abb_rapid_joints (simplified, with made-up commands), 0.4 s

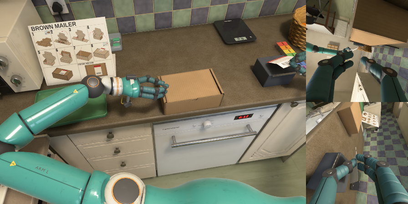R joints 108 98 -82 80 -6 63 103, 587 -313 1096, 35 88 -31, 19 26 95, 0, tips 0 -6 144, 12 5 146, -12 5 145. L joints 101 111 -69 126 -10 32 31, 457 161 1094, 33 -89 -31, 91 39 -16, 16, tips 0 17 145, 12 -16 146, -12 -15 146. Torso joints 391. Base. Camera -21 126 1617, 61 9 -79, 9 -100 -5
T_ROB_R: MoveAbsJ [107.9,97.5,-82.4,79.6,-5.7,63.2,103.1], v10, fine, tool0;
T_ROB_R: g_MoveTo 0.0;
T_ROB_R: Set_thumb [0.0,-6.2,143.9];
T_ROB_R: Set_index [11.5,5.1,145.8];
T_ROB_R: Set_middle [-11.5,4.7,145.0];
T_ROB_L: MoveAbsJ [100.8,110.7,-69.2,126.2,-10.4,31.5,30.7], v10, fine, tool0;
T_ROB_L: g_MoveTo 15.9;
T_ROB_L: Set_thumb [0.0,17.2,145.2];
T_ROB_L: Set_index [11.5,-16.2,146.3];
T_ROB_L: Set_middle [-11.5,-15.5,146.3];
Set_torso [391.0];
Set_base [0.0,0.0,0.0];

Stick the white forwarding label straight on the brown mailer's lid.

T_ROB_R: MoveAbsJ [109.6,99.0,-79.8,97.2,-7.5,46.0,111.7], v300, fine, tool0;
T_ROB_R: g_MoveTo 0.1;
T_ROB_R: Set_thumb [0.0,18.8,127.6];
T_ROB_R: Set_index [11.5,-17.2,133.6];
T_ROB_R: Set_middle [-11.5,-13.9,134.7];
T_ROB_L: MoveAbsJ [106.6,105.1,-63.6,125.7,-48.2,35.6,84.3], v60, fine, tool0;
T_ROB_L: g_MoveTo 16.0;
T_ROB_L: Set_thumb [0.0,17.7,145.3];
T_ROB_L: Set_index [11.5,-16.8,146.4];
T_ROB_L: Set_middle [-11.5,-15.7,146.1];
Set_base [0.2,-0.1,0.0];
